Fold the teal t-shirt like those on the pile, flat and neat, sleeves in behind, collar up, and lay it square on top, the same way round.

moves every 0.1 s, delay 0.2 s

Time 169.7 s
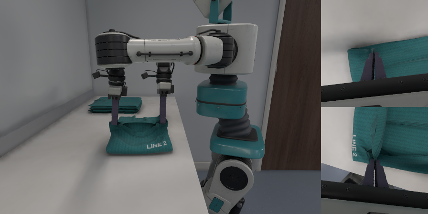C515 R503574466498598482490518598004e513500550 L451574462489599506492493599004e472498383

R498500524497500501500 L497500525501500502500e493496524
R498500524 L498499525501501502500e494496523
R498500524498500501500 L498499524501501502500
R497500523497500501500 L498500524501500502500
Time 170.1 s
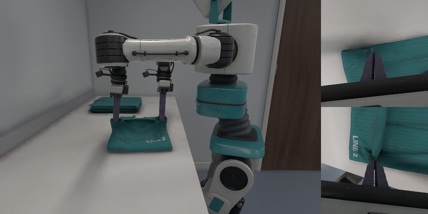C515 R502574476496597478491522597004e519500563 L450574473487599507492492599004e469498393

R497500524497500501500 L498500524501500502500
R498500524497500501500 L498501524501500503500
R498500524497500501500 L497501525501500503500
R498501525498500501500 L498500525501500503500
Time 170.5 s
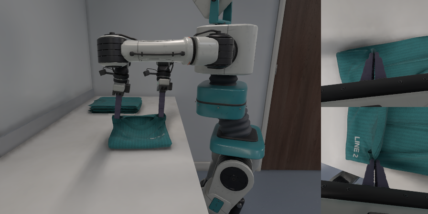C515 R501574487494596473490526596004e527501575 L449574483484598508493491599004e467498403

R498501525498500501500 L498500525502500503500
R498501524497499501500e524498520 L498501524502501504500
R498501524497499502500 L498501524502501504500
R498502525498500502500 L497501525501500504500
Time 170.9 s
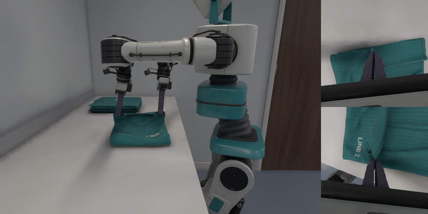C515 R501574497493595470490529595004e537502585 L448574493480598509493489599004e467499413

R499502525498500501500 L498502524501500503500
R498502524498500501500 L498502524501501504500
R497502524498500502500 L498502524502501504500
R498503524497500502500 L498503524502500503500
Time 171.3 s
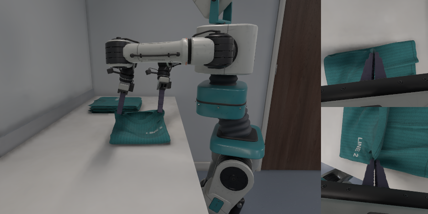C515 R500575509490593466488533594004e548502592 L447575506475596511495487599004e467500422

R498504524 L498504524501500503500e506500523
R498505523498499501500 L498505523501500504500
R498507521498499501500 L498506520
R498507519498500501500 L498507519502501503500
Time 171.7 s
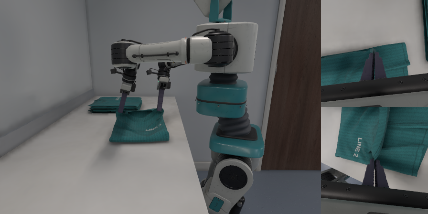C515 R499576519488592463487536592004e559503597 L447576515471595512496486599004e470501432

R498505516498500501500 L498504517
R499505514499500501500 L499504514501500502500
R500504511499500501500 L499504512501500502500
R499503509499500501500 L499504509
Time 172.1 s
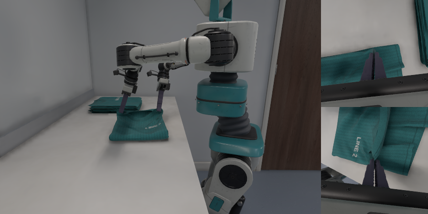C515 R498579528487590459485539591004e565503599 L446579524467593514497484599004e472503440

R499502507 L499502506500500501500
R500501505 L500501505
R500501502
hold
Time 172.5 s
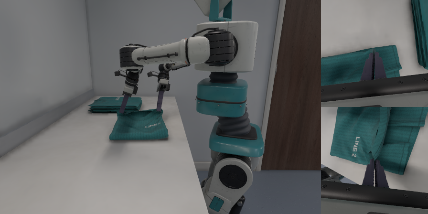C515 R498580531486590458485540591004e569504600 L446580528465593514497484599004e474504444

hold
L499500500
hold
R500500502499500501500 L500501502
R500501504 L500502505
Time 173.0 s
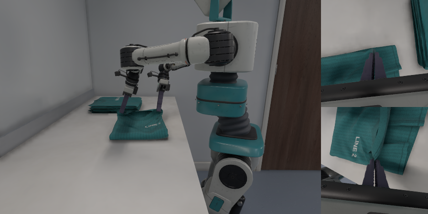C515 R498581532486590459485539591004e569504600 L445581528465593514497484599004e475504445

R499503507 L499503508501501501500
R499505509499500500500 L499504509
R499507510499500501500 L498506510501500501500
R499507510499499501500 L499507511501500501500
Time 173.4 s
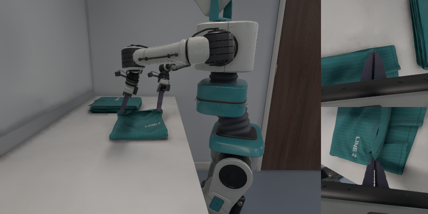C515 R497581533485589458485540590004e570504600 L445581530465592515498483599004e476505447

R499507509 L499508511501500502500
R499508509 L499508510
R499509509 L499508509501501501500
R500510508 L499509509501501501500
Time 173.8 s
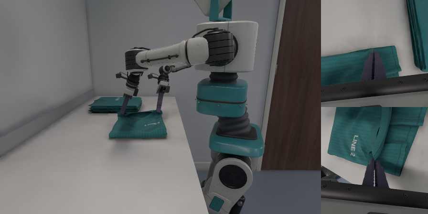C515 R497584537485589456484541590004e572505600 L445584534464592516498482598004e479507451

R500510507 L499510508501500501500
R500509506 L499510507501500501500
R500508504 L500508505
R500506502 L500505503501501501500
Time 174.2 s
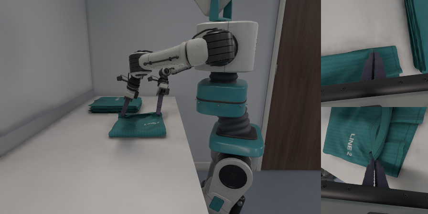C515 R497588541485589456484541590004e572507600 L444588538463591517499482598004e482510455

R499503501 L499503502
hold
hold
R500497499e503504501 L500498499e496502498
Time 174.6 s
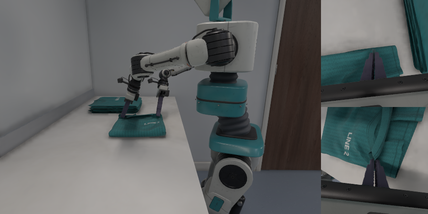C515 R497591542485589456484541590004e572507600 L444591540462591518500481598004e483512456

R500494498 L500495498
R501491497500500500500 L500491497501500500500
R501488496 L500487495
R501486495501500500500 L501486494
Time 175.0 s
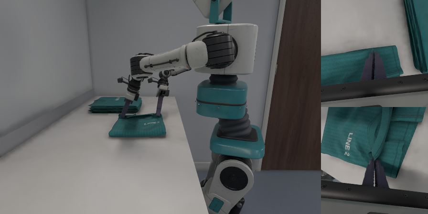C515 R497591542485589457484541590004e573509600 L444591540462591518500481598004e482512455

R500484494 L500484495501500500500
R500483493501500500500 L500483495
R500483494 L500483495
R501483493501500500500 L500483495501501500500
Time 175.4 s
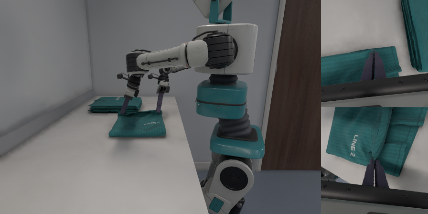C515 R497584540485589458484540590004e573506600 L444584538461590519500479598004e478508451

R501483493501501500500 L501483495
R500482494502500500500 L500483496
R500483496502500500500 L500483498501500500500
R500483498 L500483500
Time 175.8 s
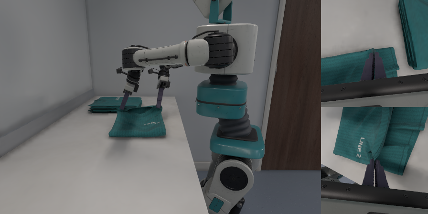C515 R497576537484590460485538591004e573504601 L445576535461590521501478598004e475504447

R500483500501500500500 L500483502501500500500
R500485503502500500500 L500485505501501500500
R500488504502501500500 L499488506
R500491504 L499491505
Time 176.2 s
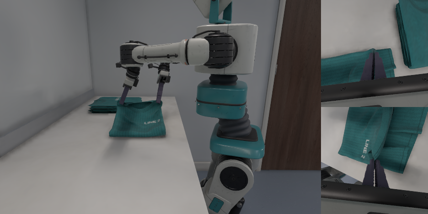C515 R497569536484591462485536592004e572501601 L445569535461590522501477597004e474501446

R500494503501500500500 L500494503
L500497502501500500500
R500499500
hold
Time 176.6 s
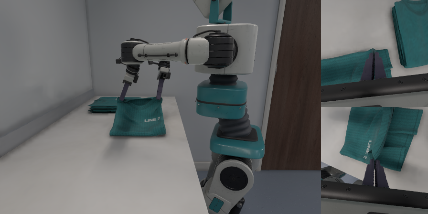C515 R497564538483592464485533593004e573500601 L445564537462590522502476597004e475499447

hold
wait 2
R499500502
R499500504499500500500 L499500502
R500500507 L499500503501501501500
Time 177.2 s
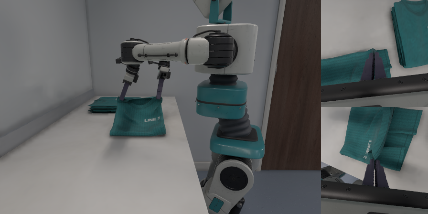C515 R497564538483592465485533593004e573500601 L444564537462589523502476597004e475499447

R500500510499501500500 L500501505501502502500
R500501510 L500502505501502502500
R500504509499501500500 L500503507501502501500
R500509507499501500500 L500508508
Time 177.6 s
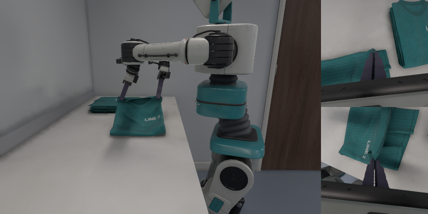C515 R497564541483592463486534593004e574500601 L444564539461589525504475597004e475499447

R501513506499501500500 L500512508501501501500
R501515506 L499515508501501502500
R500516505499501500500e501500500 L500517508501501501500
R500517504e501501500 L500516508501502501500e504507507
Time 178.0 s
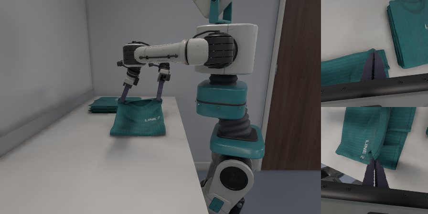C515 R497568544483591462487536593004e577501601 L444568542460588526506474596004e477501449

R499515505499501500500 L499515508502502501500e503505505
R500514505498501500500 L500514507502502501500
R500514504498500500500 L500514507502502501500
R500514503498500500500 L499514507502501501500
